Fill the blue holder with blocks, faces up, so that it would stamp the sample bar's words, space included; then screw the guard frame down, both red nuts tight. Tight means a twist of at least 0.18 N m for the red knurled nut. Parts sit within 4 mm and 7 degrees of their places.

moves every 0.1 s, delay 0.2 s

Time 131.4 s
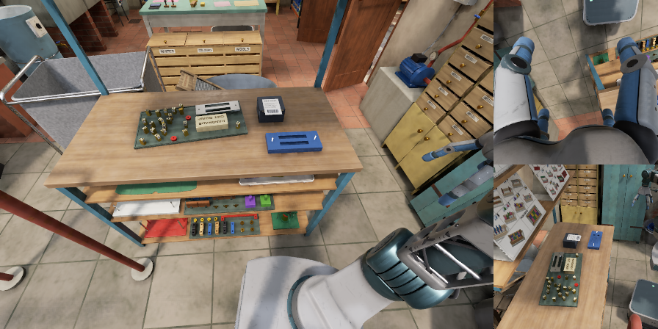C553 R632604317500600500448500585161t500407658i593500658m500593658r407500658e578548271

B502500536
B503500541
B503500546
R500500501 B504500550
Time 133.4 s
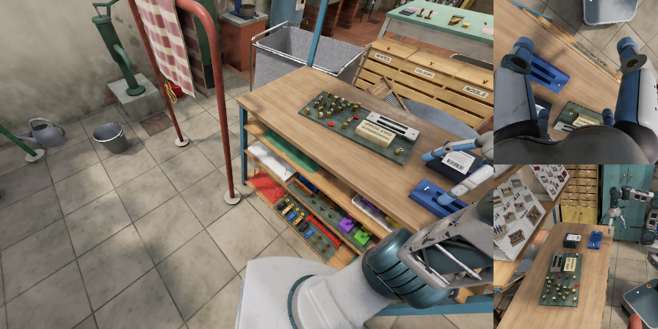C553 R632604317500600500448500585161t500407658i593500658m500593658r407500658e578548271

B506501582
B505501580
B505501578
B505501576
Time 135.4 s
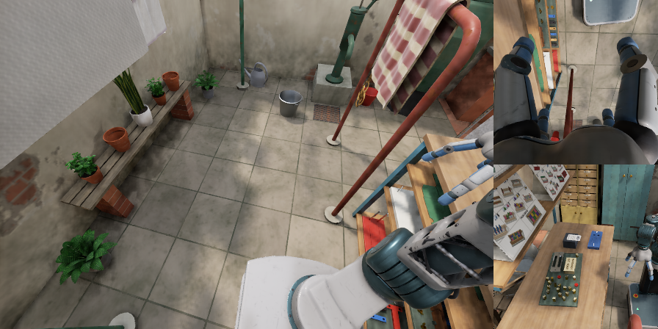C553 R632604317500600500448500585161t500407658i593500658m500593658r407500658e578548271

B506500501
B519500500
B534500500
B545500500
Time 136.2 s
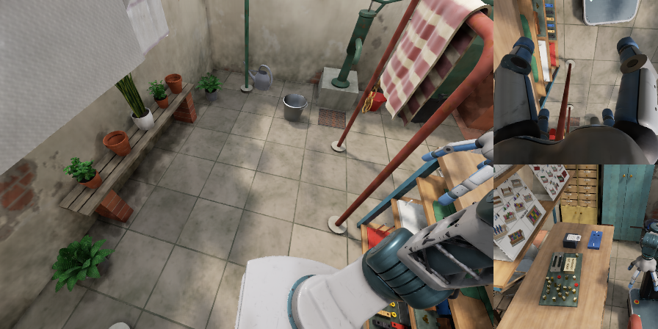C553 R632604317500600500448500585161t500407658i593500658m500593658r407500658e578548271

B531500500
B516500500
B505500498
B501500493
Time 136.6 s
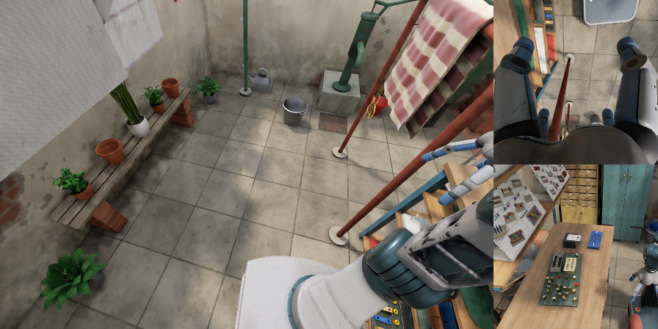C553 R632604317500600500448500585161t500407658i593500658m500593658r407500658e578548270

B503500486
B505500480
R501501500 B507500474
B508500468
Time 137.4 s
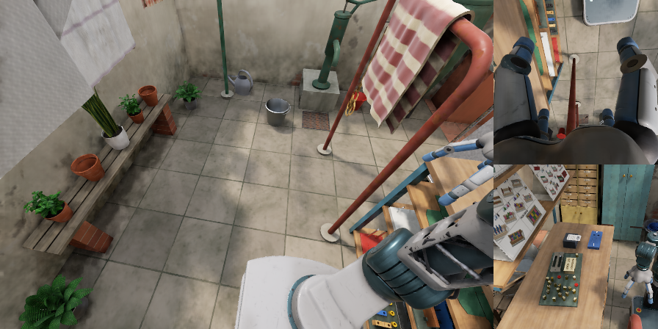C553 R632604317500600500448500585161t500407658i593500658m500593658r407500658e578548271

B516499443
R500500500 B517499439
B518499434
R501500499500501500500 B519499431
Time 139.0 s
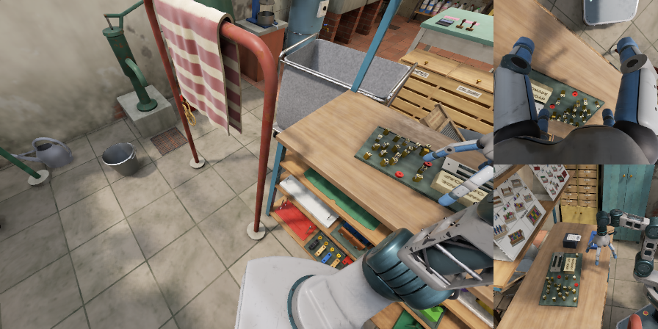C553 R633604317500600500449500586161t500407658i593500658m500593658r407500658e578548271

B521498426
B520498428
B519498432
B518498436
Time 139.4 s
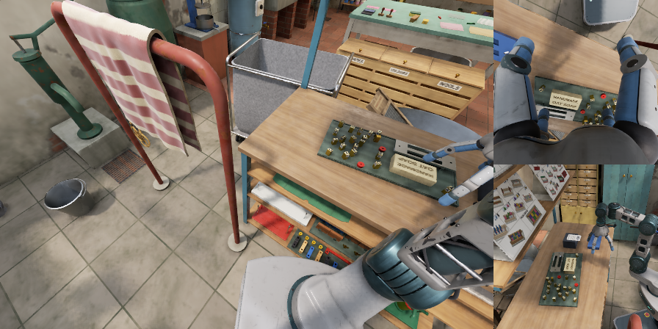C553 R633604317500600500449500586161t500407658i593500658m500593658r407500658e578548271

B516498440
B515498444
R499499500 B514498448
B513499453
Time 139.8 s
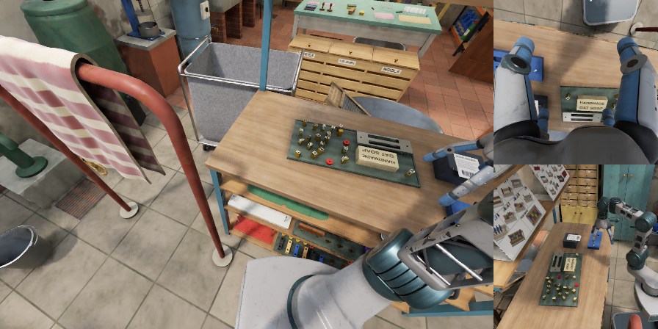C553 R633604317500600500449500586161t500407658i593500658m500593658r407500658e578548271

B512499459
B510499463
B508499468
B507499474
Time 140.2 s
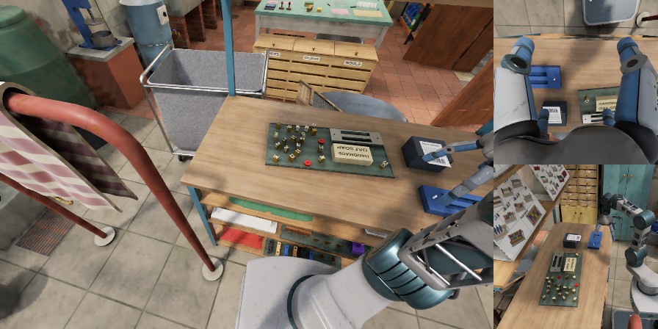C553 R632604317500600500449500586161t500407658i593500658m500593658r407500658e578548271

B505499481
R500500501500499500500 B503499487
R499499500 B501499492
B504499496
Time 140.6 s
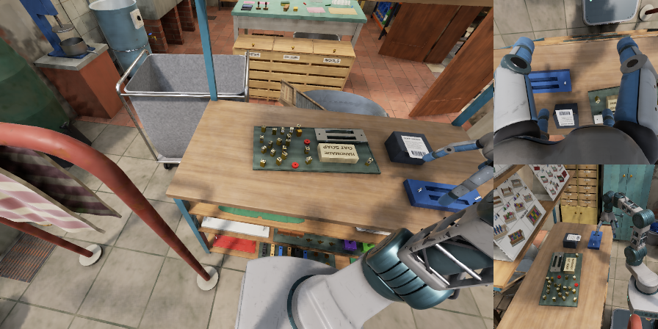C553 R632604317500600500449500586161t500407658i593500658m500593658r407500658e578548271

B513499498
B521499501
B519499507
B509499509
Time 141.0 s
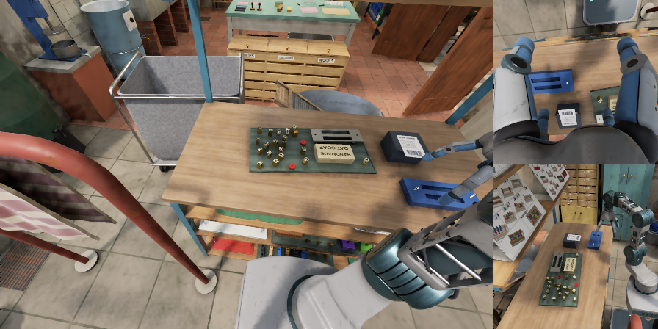C552 R632604317500600500448500585161t500407658i593500658m500593658r407500658e578548271

hold
hold
hold
R500501501
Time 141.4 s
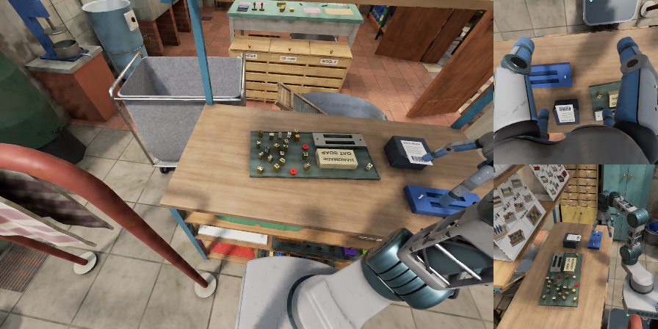C553 R632604317500600500448500585161t500407658i593500658m500593658r407500658e578548271

hold
hold
hold
hold
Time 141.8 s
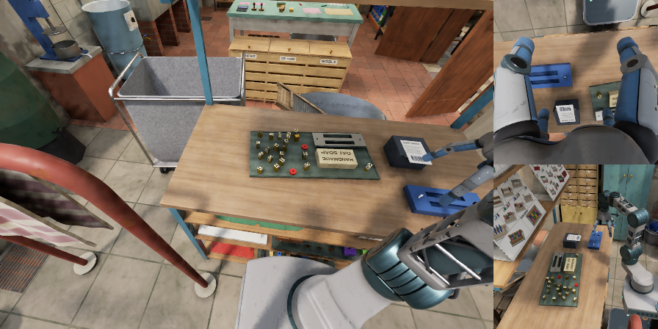C553 R632604317500600500448500585161t500407658i593500658m500593658r407500658e578548271

R490501506 B500500500
R479503514
R464505524
R453506530
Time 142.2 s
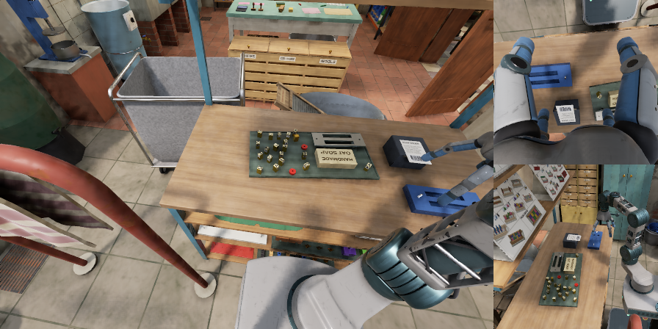C553 R631605318500600500448500585161t500407658i593500658m500593658r407500658e577548271

R447507534500501500500
R446508535
R446509535
R445509535500501500500
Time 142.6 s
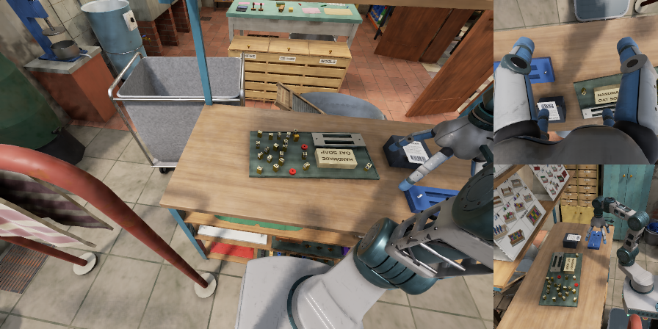C553 R612607330500600500449500586161t500407658i593500658m500593658r407500658e570548272

R445509536
R445508536
R445508535500500500500
R445508535500501500500
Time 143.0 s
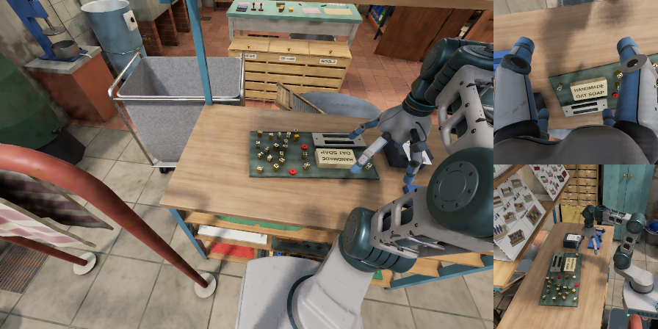C553 R589610345500600500450500587161t500407658i593500658m500593658r407500658e565549277

R445508535
R446508536
R447507535501500501500
R449507534
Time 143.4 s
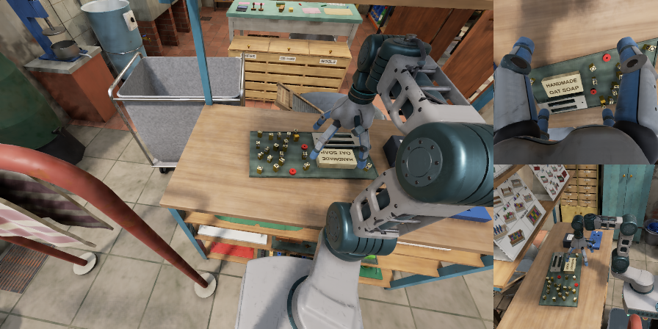C553 R565614360501600499451501587161t500407658i593500658m500593658r407500658e560548288

R455506530501501501500
R463505524
R474504517
R483503512
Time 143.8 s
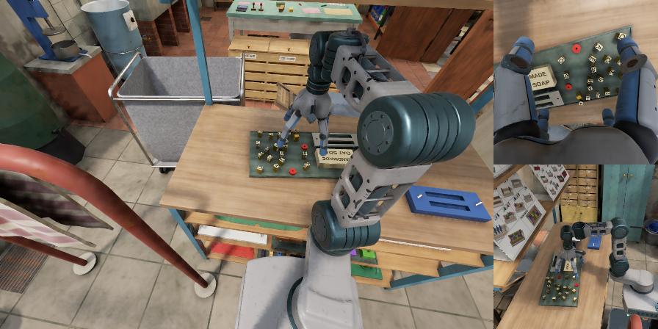C553 R543617374500600499452501588161t500407658i593500658m500593658r407500658e552548303

R492501507
hold
hold
hold
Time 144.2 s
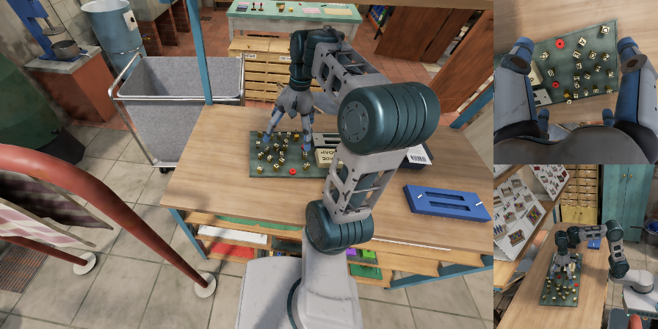C553 R534618380500600500452500588161t500407658i593500658m500593658r407500658e548549309

hold
Ri505500498r495500498
Ri515500493r485500493
Ri525500485r475500485
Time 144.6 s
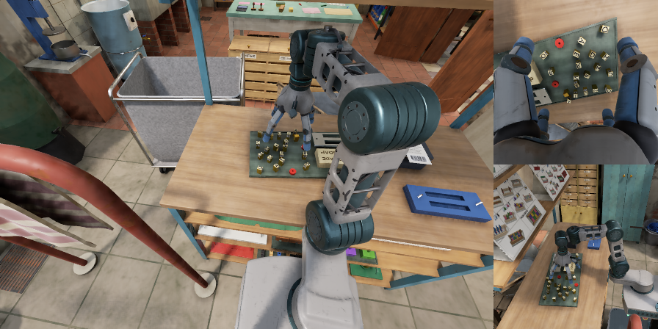C553 R535618380500600500452500588161t500407658i593500658m500593658r407500658e548549309

hold
Ri514500490r486500490
Ri510500492r490500492
hold
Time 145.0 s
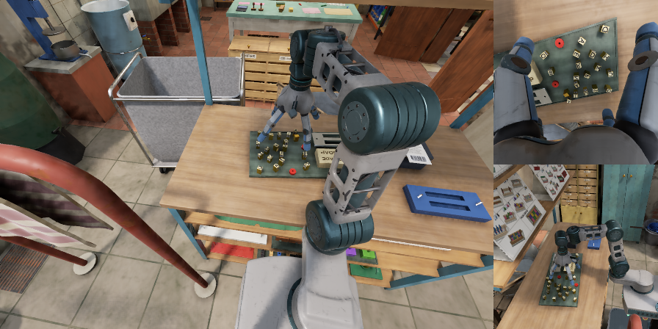C553 R535618380500600500452500588161t500407658i616500645m500593658r384500645e548549309

hold
R493509501500491500500t500506500m500494500
R487518502500480500500t500512500m500488500
R482523503500469500500t500511500m500489500
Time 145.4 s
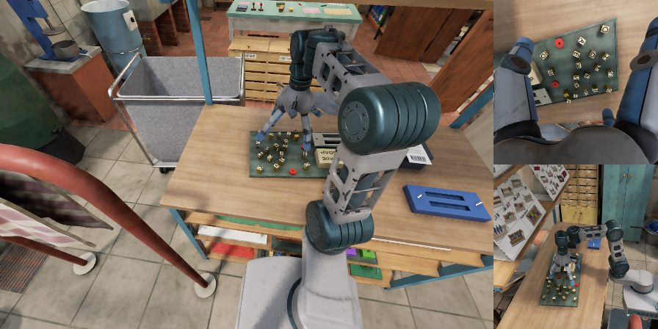C553 R534618380500600500451500587161t500407658i624500638m500593658r376500638e548549309

R481524503500462500500t500511499m500489499
R482524502500459500500t500511500m500489500
R482524502501459500500t500511500m500489500
R483523503501459500500t500512500m500488500
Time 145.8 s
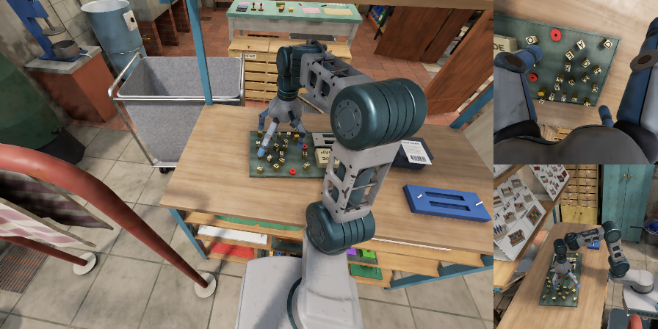C553 R527628381500600500416500554137t500423657i624500638m500579658r376500638e546550312

R482523503500459500500t500512500m500489500
R481525503500460500500t500512500m500489500
R481525503501464500500t500512500m500489500
R484520502501475500500t500512500m500489500
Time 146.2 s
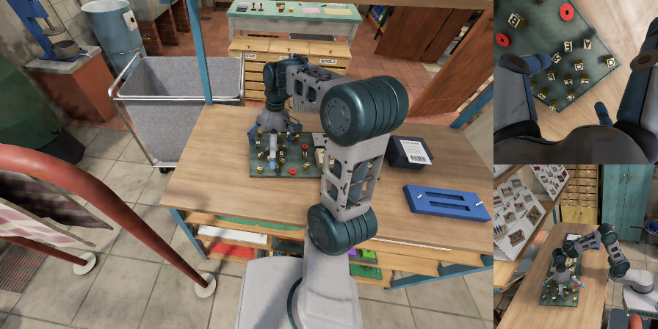C553 R519639382500600500400500495108t500438658i624500638m500565658r376500638e544552317

R488515502500486501500t500512500m500488500
R494508501500494501500t500512500m500488500
Rt500512500m500488500
R500500499t500513500m500487500
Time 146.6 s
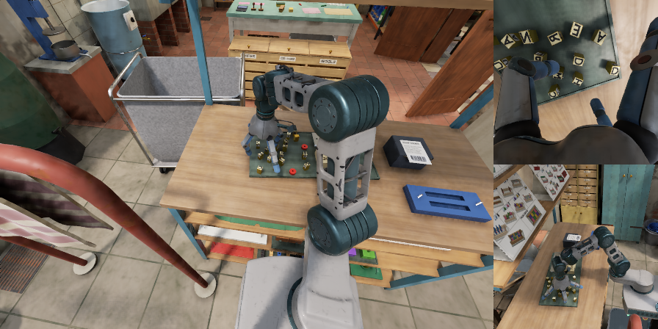C553 R513647383500600500407500463080t500453658i624500638m500552658r376500638e540555322

Rt500513500m500487500
Rt500513500m500487500
Rt500506500m500487500
Rt500506500m500488500
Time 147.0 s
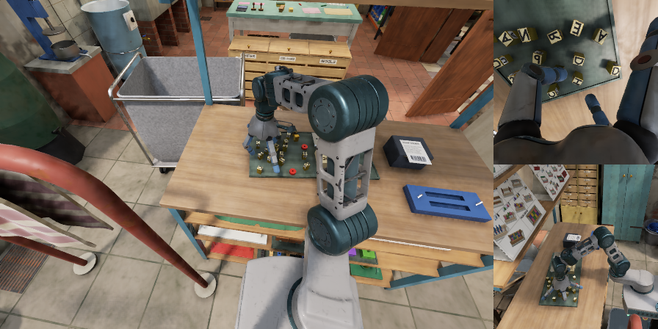C553 R513647383500600500407500462048t500470658i624500638m500536658r376500638e540555322

Rt500506498i499500500m500492497r501500500
Rt500517492i497500503m500479489r503500503
Rt500505498i499500501m500491497r501500501
Rt500508496i495500504m500485493r505500504
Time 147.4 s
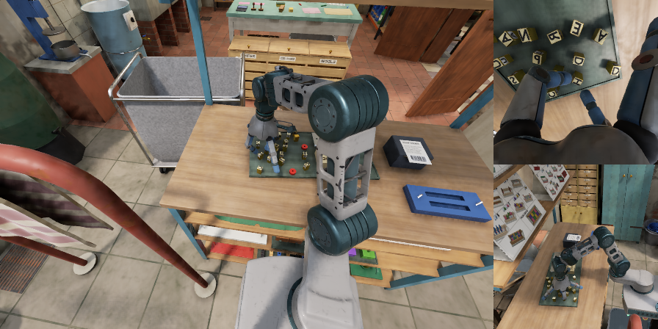C553 R513647383500600500407500462025t500479657i623500639m500523656r377500639e540555322

Rt500492504i502500498m500510505r498500498
R499502498t500492504m500511506
R499504496m500511506
R499508497
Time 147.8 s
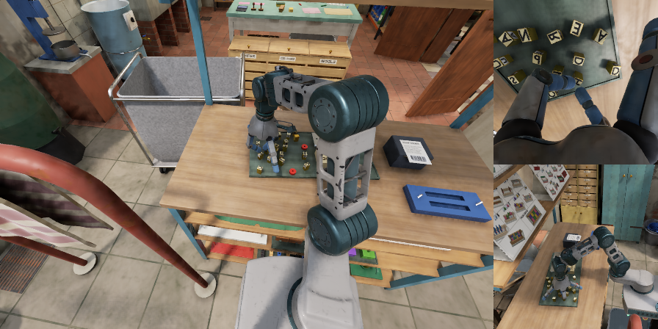C553 R513647383500600500407500463013t500483655i622500640m500515653r378500640e540555322

R500511499
R500511500
R500508500
R500504500
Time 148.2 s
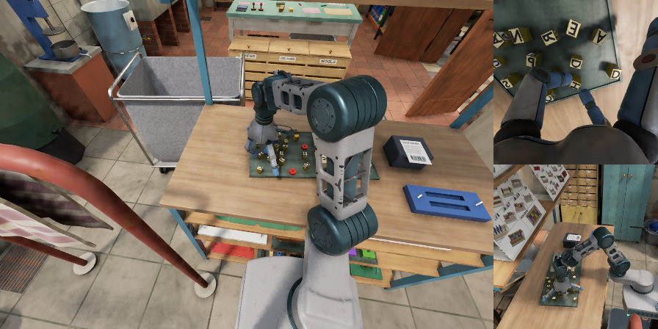C553 R512651382500600500407500462025t500478657i624500638m500522657r376500638e540555322

hold
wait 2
Rt500506500i502500498m500494500r498500498
hold
hold
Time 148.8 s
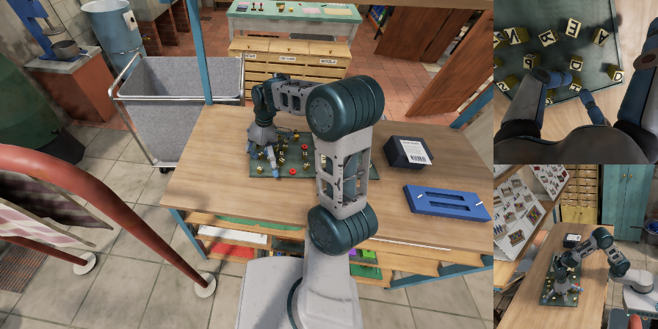C553 R512653382500600500407500462025t500478657i624500638m500522657r376500638e539555323

Rt500503500m500496500
Rt500505499m500494499
Rt500506499m500492498
Rt500507497m500491496
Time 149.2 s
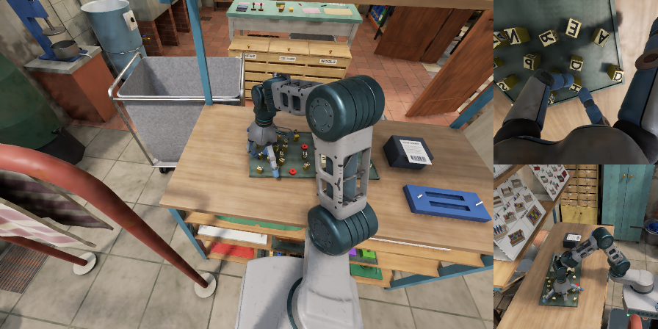C553 R512652382500600500407500462017t500483658i626500636m500518659r374500636e539555323

Rt500508496m500489494
Rt500508495m500490494
hold
hold
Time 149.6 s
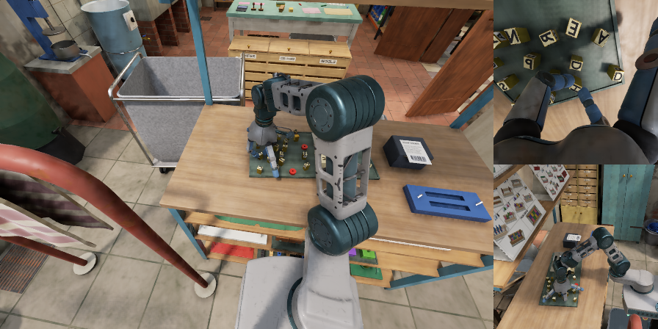C553 R512652382500600500407500462014t500484658i626500636m500517659r374500636e539555323

hold
R500489500
R501476500
R504466499500502500500
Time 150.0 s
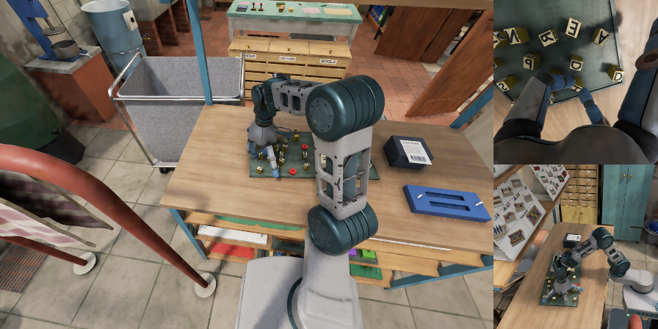C553 R512652382500600500407500462014t500485657i626500636m500518658r374500636e539555323

R509464497500505500500
R523473493500508500500
R540486489499512500500
R554495485499516500500
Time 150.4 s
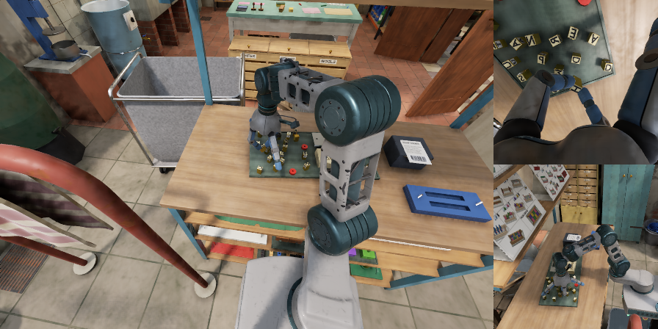C553 R515638381500600501406500467014t500485657i626500636m500518658r374500636e542553318

R562499483500520500500
R565500481500523499500
R566500481499525499500
R565500481499526500500
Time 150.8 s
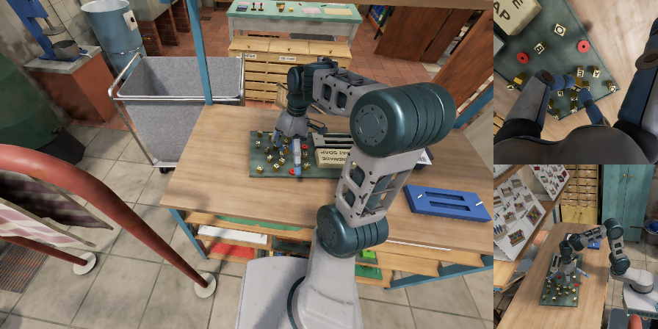C553 R539636375500600501400500492014t500485657i626500636m500518658r374500636e553550309

R565500481499527500500
R565500482500529500500
R565500482500530500500
R565500481499531499500
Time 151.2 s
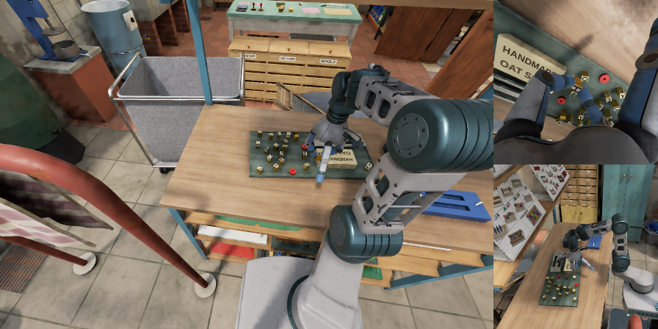C553 R567637367500600500405499532014t500485657i626500636m500518658r374500636e563548299

R565500482499531499500
R565500482500531500500
R565500481500531500500
R565500481500531499500
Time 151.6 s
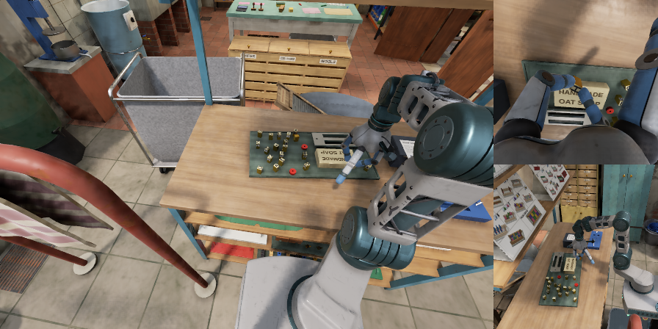C553 R595637359500600500429500571014t500485657i626500636m500518658r374500636e571548294

R565500482500531499500
R565500482500530499500
R566500481500528499500
R565501482500526499500
